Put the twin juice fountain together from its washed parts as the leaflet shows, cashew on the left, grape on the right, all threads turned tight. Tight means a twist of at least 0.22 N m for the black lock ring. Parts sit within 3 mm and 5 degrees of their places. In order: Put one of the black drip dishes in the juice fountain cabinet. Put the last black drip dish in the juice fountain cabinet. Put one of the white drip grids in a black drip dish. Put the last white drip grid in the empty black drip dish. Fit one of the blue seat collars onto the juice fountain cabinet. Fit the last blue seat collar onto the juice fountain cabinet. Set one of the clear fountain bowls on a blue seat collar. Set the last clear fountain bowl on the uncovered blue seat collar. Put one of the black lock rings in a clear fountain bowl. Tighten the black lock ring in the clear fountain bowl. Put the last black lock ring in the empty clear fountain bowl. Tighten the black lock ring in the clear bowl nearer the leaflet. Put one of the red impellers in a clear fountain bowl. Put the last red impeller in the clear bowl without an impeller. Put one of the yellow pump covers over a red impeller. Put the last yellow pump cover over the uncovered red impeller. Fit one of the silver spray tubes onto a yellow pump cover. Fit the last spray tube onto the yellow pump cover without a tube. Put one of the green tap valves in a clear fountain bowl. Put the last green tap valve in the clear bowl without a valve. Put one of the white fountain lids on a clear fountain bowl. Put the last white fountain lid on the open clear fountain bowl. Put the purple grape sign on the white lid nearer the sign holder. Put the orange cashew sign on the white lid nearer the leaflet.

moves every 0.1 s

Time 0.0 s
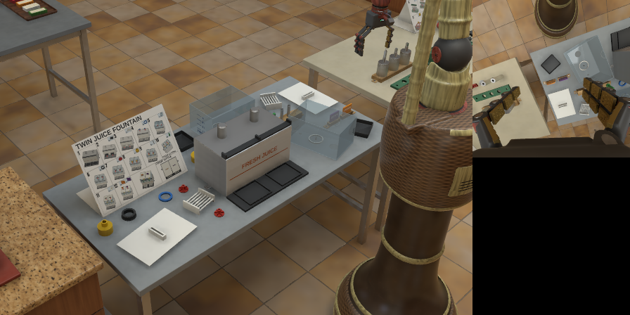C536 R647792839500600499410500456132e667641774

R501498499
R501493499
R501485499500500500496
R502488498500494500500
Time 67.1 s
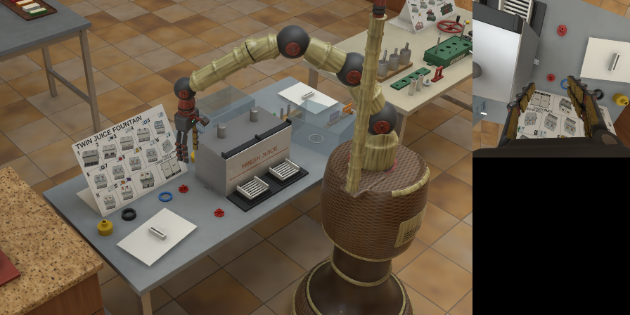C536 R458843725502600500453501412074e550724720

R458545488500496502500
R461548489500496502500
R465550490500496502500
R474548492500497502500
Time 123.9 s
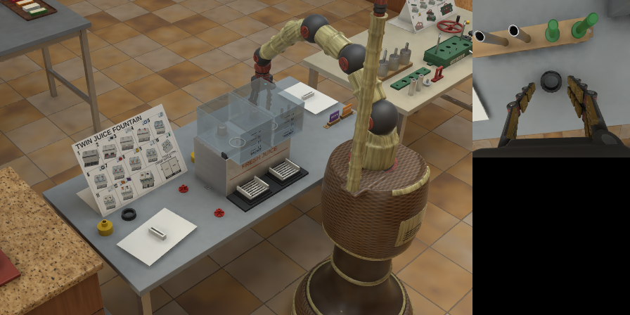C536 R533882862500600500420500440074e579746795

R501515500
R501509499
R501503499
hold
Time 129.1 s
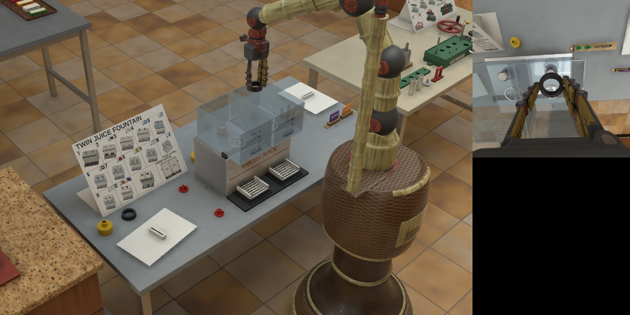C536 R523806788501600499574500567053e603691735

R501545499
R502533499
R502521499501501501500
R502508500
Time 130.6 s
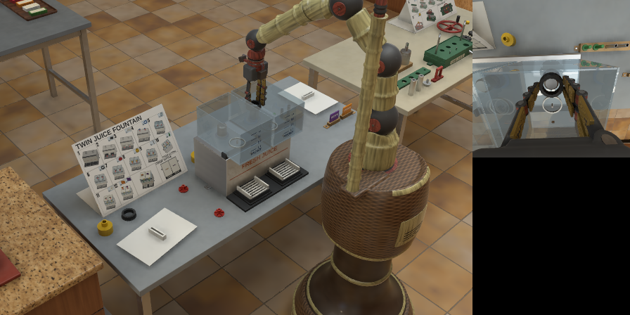C536 R523826788501600500574500567053e595697740

R502517499
R501514500
R501511501
R501505500
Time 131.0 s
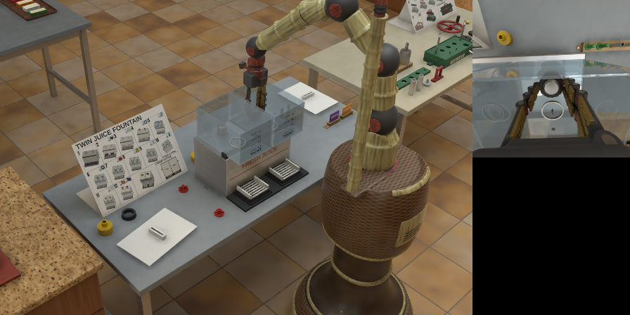C536 R523833788500600500574500567053e593699742

hold
hold
hold
R501499501
R501501501
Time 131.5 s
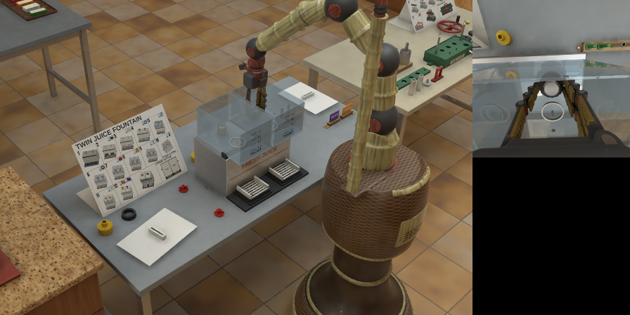C536 R523833788501600500574500567053e592699742

R501502500
R501502500
R501502501
R501503501
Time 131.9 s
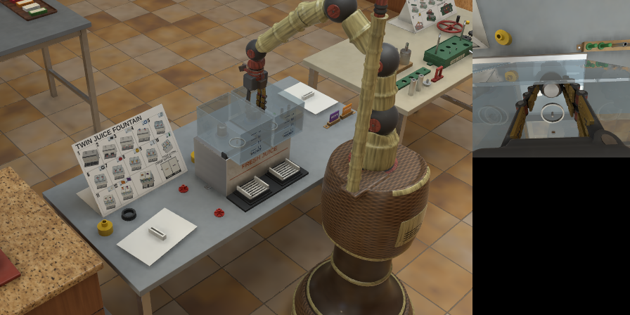C536 R523835788501600500574500567053e592700742

R501503501
R501498500
hold
hold
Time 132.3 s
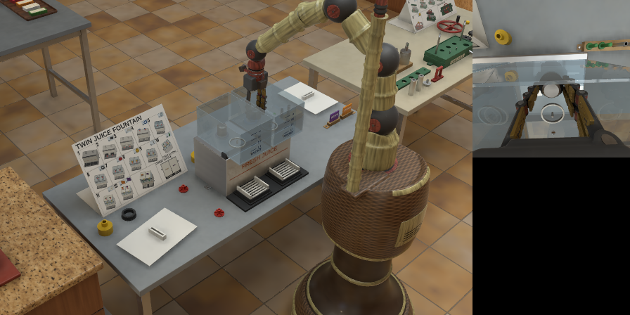C536 R523835787500600500574500567053e592700743

hold
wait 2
R500498501500521501500
R500498501500543501500
R501499501500551500500
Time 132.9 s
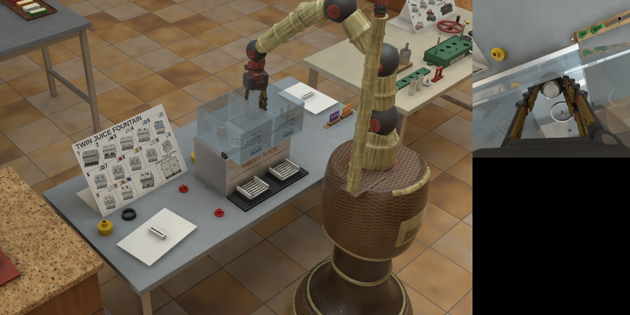C536 R523835787500600499594500533053e592700743

R501499501500552500500
R501499501500552501500
R501499501500552501500
R501499501500552500500
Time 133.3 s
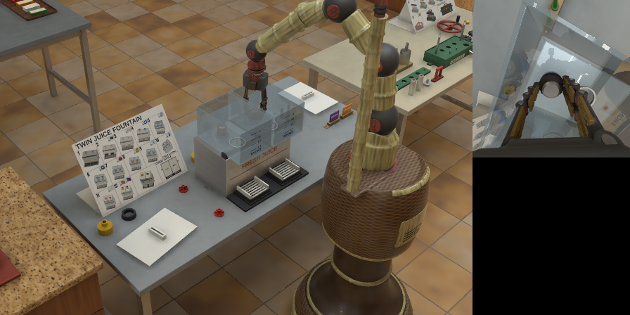C536 R523836788500600500591500458053e592700743

R501499501500552500500
R502499501500552501500
R502499500500552501500
R502499500500552500500
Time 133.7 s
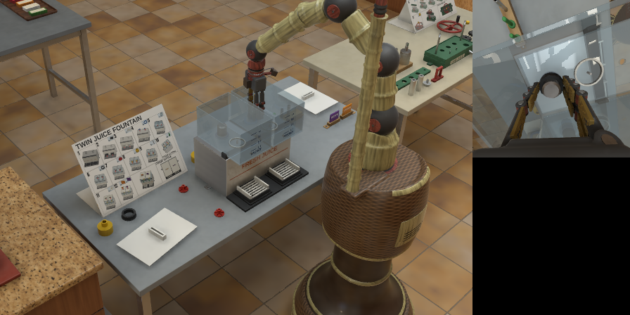C536 R523836788500600500536500407053e592700743

R502499500500552500500
R502499500500552500500
R502499500500552500500
R502499500500552501500
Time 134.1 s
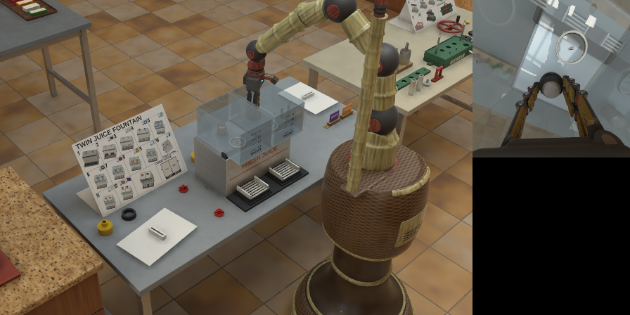C536 R523836788500600500460500408053e592700743

R502499499500552501500
R501499499500551500500
R501499499499551500500
R501499499499552501500
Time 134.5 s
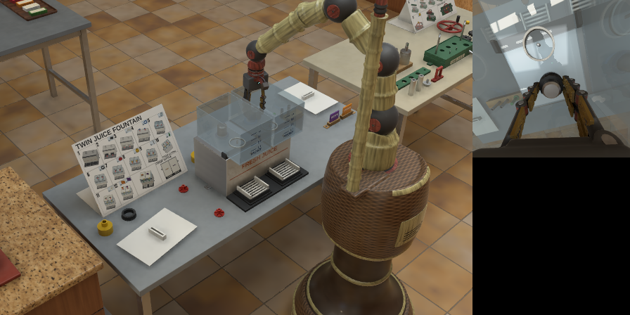C536 R523836788500600500408500462053e592700743

R501499499500548501510
R501499499500530501507
R501499499499511501500
hold
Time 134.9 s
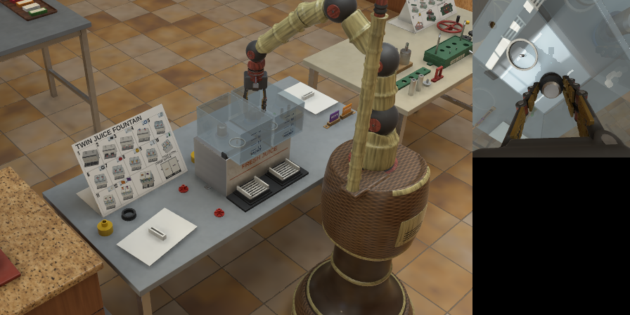C536 R523836788500600500400500498053e591700743

hold
hold
R501498500500496500500
R502498501500480500500
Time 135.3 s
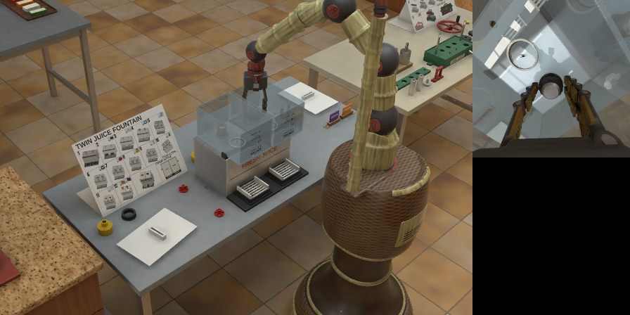C536 R523836788500600500400500492060e591700743

R501498501500462500500
R501498500500453500500
R501498499500451500500
R502498500500452500500
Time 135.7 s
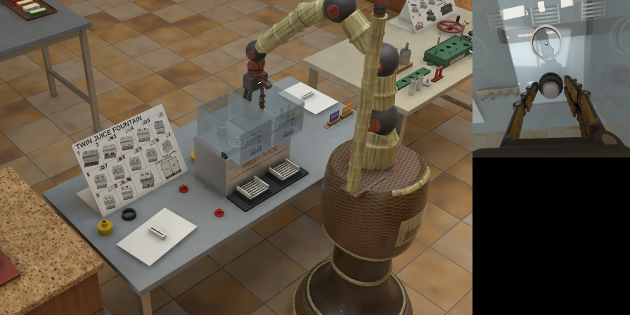C536 R523836788500600500428500430060e591700743

R502498500500452500500
R501498500500452501500
R501499500500451501500
R502499500501451500500
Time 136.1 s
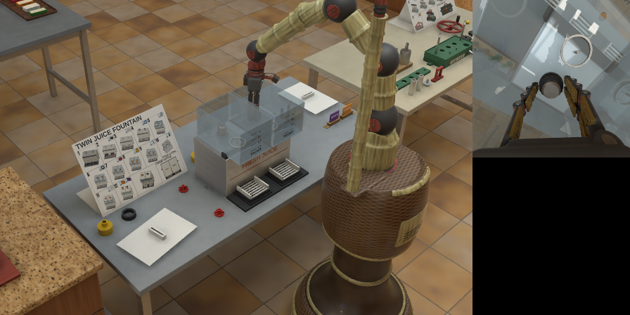C536 R523836788500600500492499400060e592700743

R502498500501455500486
R501498500500472500500
R501498500500490500500
hold
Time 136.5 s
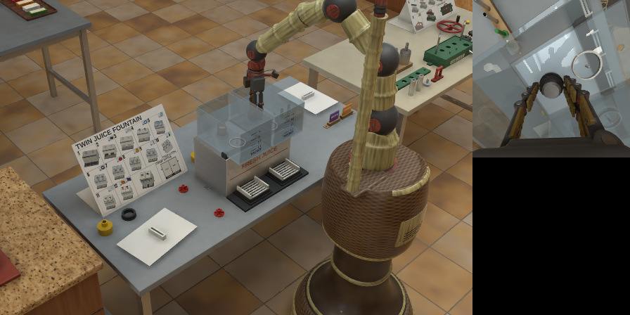C536 R523836788500600500527500404055e592700743

hold
hold
hold
hold
R501499500500503500490
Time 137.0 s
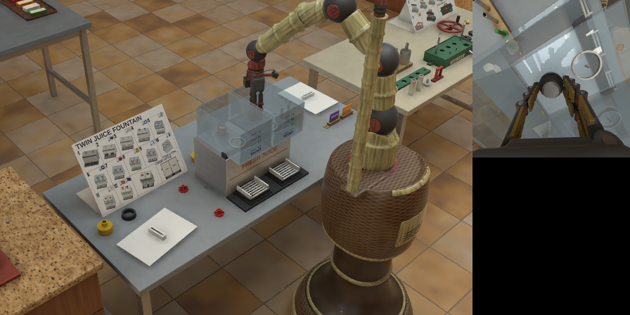C536 R523836788500600500526500404053e592700743

R501499500500520500500
R501499500500538500500
R501499500500547501500
R501499500500549501500
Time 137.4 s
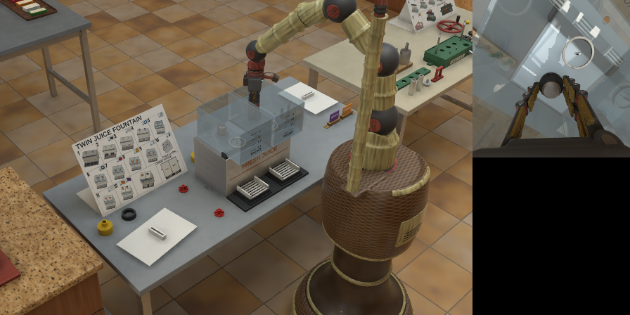C536 R523836788500600500480500402053e591700743

R501499500500549500500
R501499500500548500500
R501499499500548501500
R501499499500548501500
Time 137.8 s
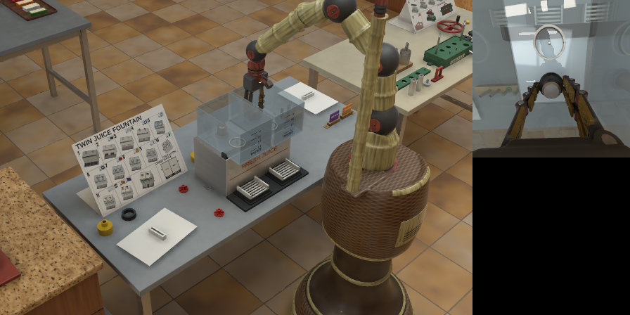C536 R523836788500600500420500440053e591700743

R501499499500549501500
R501499499500545501510
R501499500500528501507
R501499500500510501500
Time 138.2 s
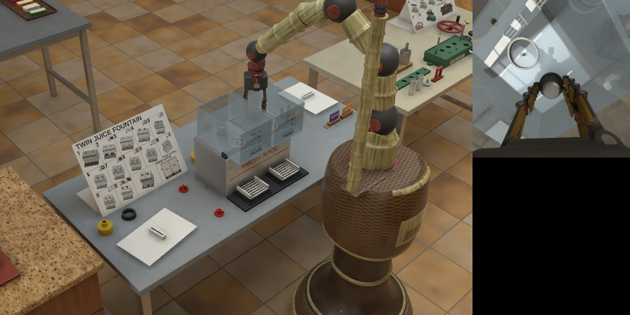C536 R523836788500600500400500496053e591700743

hold
R501499499500500500500
hold
R502498500500497500500
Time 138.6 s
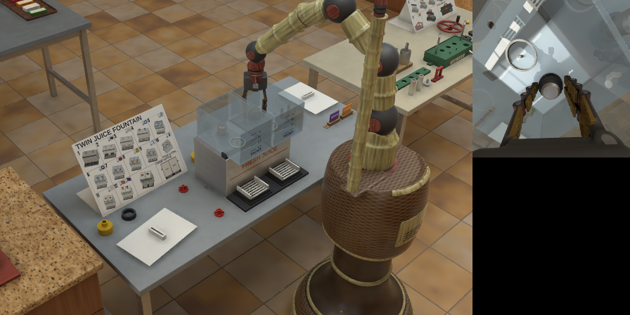C536 R523836788500600500400500498060e591700743

R502498500500480500500
R502498500500461500500
R501498500500453500500
R501498500500452500500
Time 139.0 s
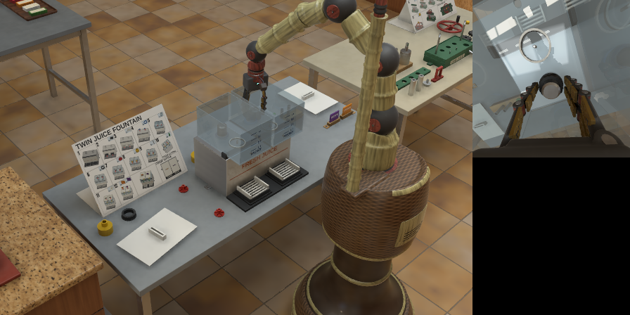C536 R523836788500600500412500453060e591700743

R501498500500452500500
R502499500500451500500
R502499500500451500500
R501498500500452500500
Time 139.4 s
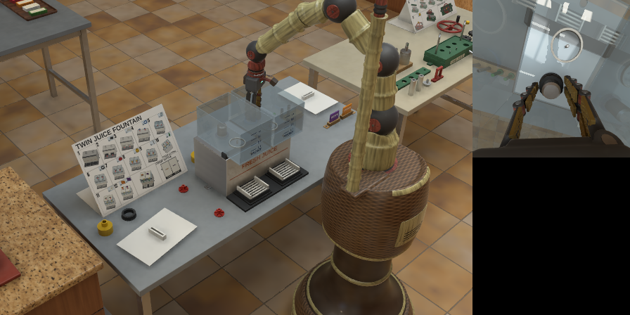C536 R523836788500600500466500406060e591700743

R501498500500452500500
R501498500500455500486
R502499500500472500500
R501498500500490500500
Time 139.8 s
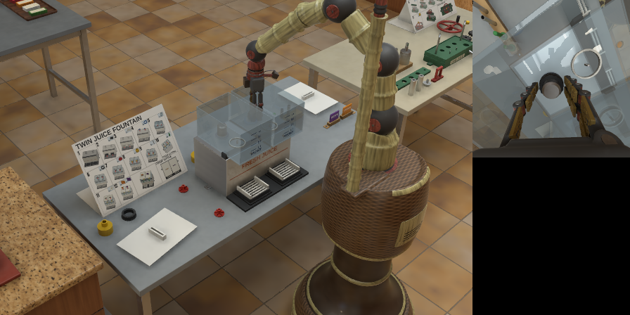C536 R523836788500600499525499403060e591700743

hold
hold
hold
hold
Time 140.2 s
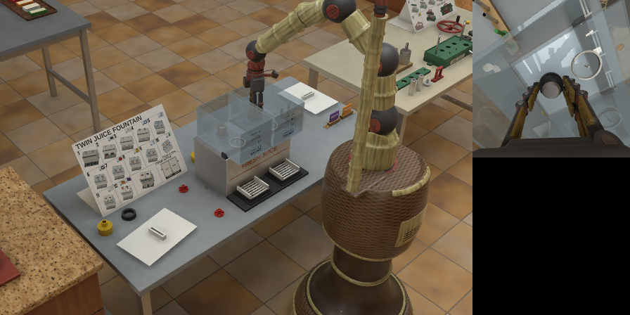C536 R523836788500600500526499403053e591700743

hold
R502499500500503501490
R502499500500520501500
R501499500500538500500
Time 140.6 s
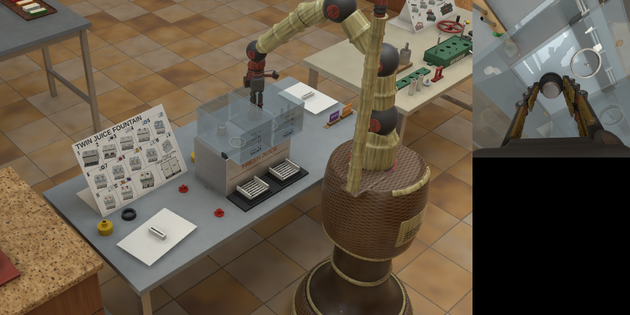C536 R523836788500600500514500401053e592700743

R501499500500547500500
R501499500500548500500
R501499500500548500500
R501499500500549501500
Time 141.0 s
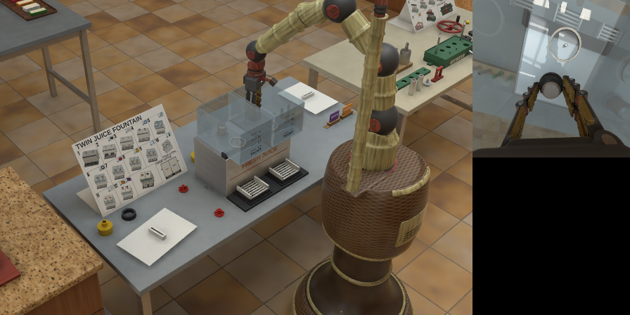C536 R523836788500600500446500416053e591700743

R501499500500549501500
R501499500500548501500
R501499500500548501500
R501499499500545501500
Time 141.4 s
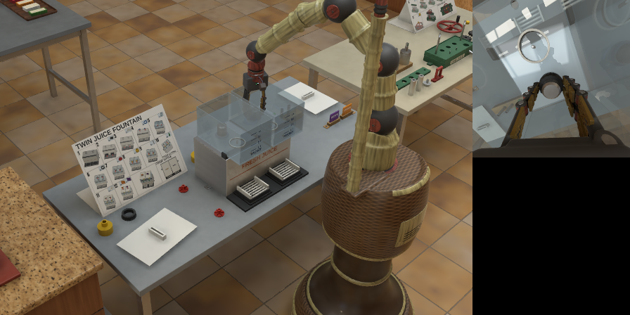C536 R523836788500600500404500472053e591700743

R501499499500529501500
hold
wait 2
R501498500500500500500
hold
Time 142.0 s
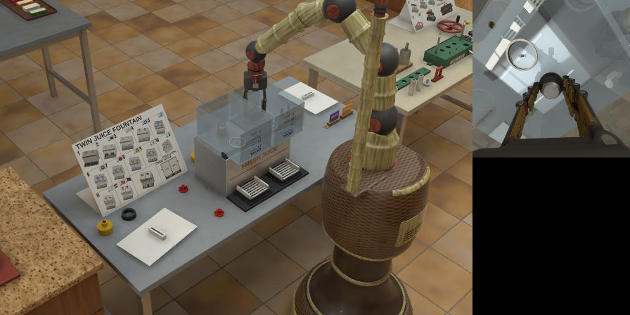C536 R523836788501600500400501498053e591700743

hold
hold
R501498500500500500500
hold
hold
hold
R501498500500500500510
R501498500500500500507
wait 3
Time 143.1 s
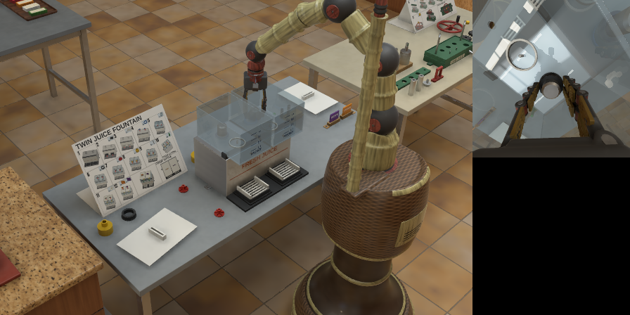C536 R523836788501600500400501498056e591700743

hold
R502499500500495500500
R502499499500477501500
R502499499500460501500
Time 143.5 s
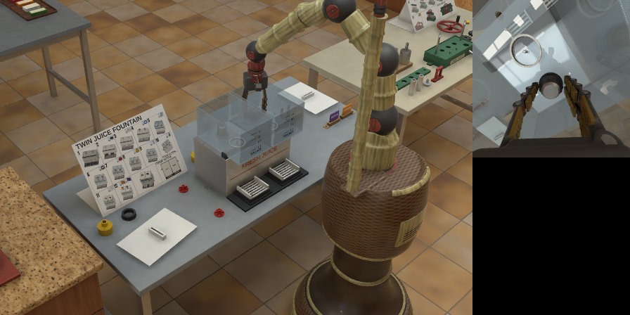C536 R523836788500600500403500476060e591700743

R502499499500453500500
R501499500500452500500
R501498500500451500500
R501498500500451500500
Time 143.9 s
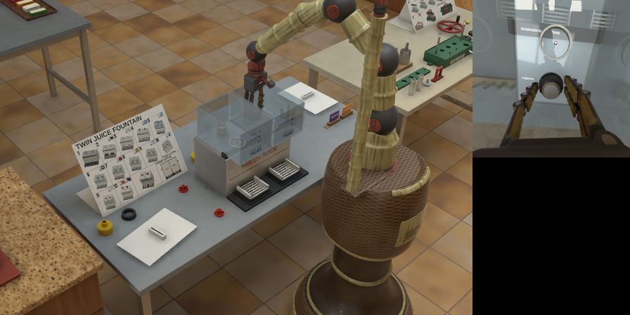C536 R523836788500600500443500418060e591700743

R502498500501452500500
R502499500501452500500
R501498500500452500500
R501498500500456500486
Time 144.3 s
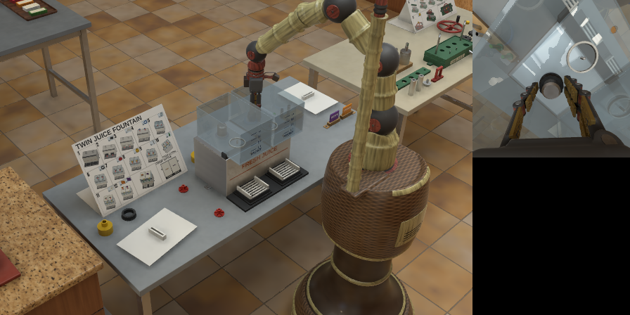C536 R523836788500600500511500401060e591700743

R501498500500474500500
R502499499500491500500
hold
hold
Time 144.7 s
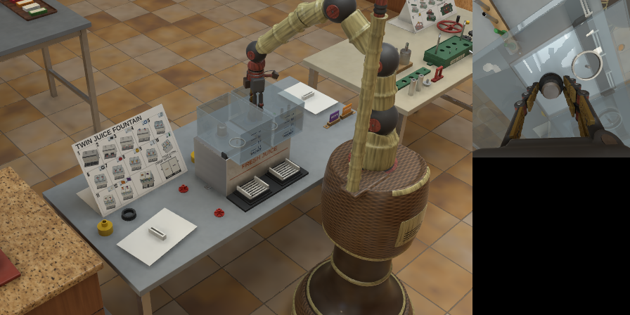C536 R523836788500600500526500404054e591700743

R501498500
hold
hold
R501499500500505500500
